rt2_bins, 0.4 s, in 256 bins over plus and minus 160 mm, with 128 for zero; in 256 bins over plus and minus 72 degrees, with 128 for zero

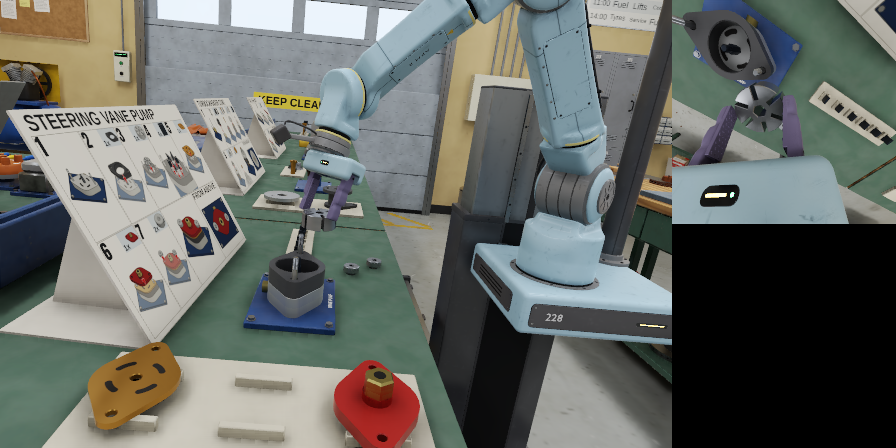R 185 -505 135, 26 -27 -93, -73 -69 0, 56. Camera 906 -478 312, -96 3 -28, 0 100 9

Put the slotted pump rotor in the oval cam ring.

0 188 107 127 128 127 154 91
